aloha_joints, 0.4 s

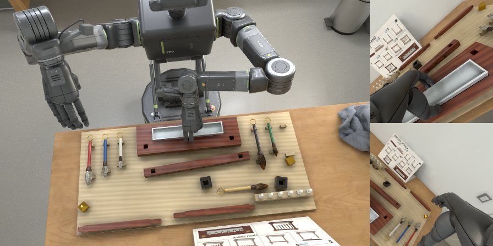R joints 146 47 -74 77 -85 107 -157, 500 -297 416, 0 0 -100, 98 18 0, 96, tips 15 -12 123, 21 106 124, 4 106 125, -13 107 122, -28 104 102. L joints 117 19 -95 121 64 -91 102, 458 -4 54, -1 0 -100, -100 1 1, 45, tips 15 -16 124, 24 -76 125, 6 -76 125, -10 -43 56, -21 -39 53. Torso joints 132. Base. Camera 888 -46 1090, -41 3 -91, 11 99 -2
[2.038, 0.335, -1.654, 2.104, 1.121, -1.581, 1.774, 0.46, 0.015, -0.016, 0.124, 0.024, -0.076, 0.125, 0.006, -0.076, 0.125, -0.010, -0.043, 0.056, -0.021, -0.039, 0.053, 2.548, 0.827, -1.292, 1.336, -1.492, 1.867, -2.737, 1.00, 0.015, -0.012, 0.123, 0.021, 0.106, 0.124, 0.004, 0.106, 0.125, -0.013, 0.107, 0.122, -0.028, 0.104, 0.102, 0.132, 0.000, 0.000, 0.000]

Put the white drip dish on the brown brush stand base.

[2.029, 0.334, -1.660, 2.110, 1.108, -1.580, 1.782, 0.31, 0.016, -0.024, 0.123, 0.023, -0.072, 0.125, 0.006, -0.072, 0.124, -0.011, -0.043, 0.056, -0.020, -0.039, 0.054, 2.548, 0.827, -1.293, 1.335, -1.492, 1.867, -2.738, 1.00, 0.015, -0.012, 0.123, 0.021, 0.106, 0.124, 0.004, 0.106, 0.125, -0.013, 0.107, 0.122, -0.028, 0.104, 0.102, 0.132, 0.000, 0.000, 0.000]
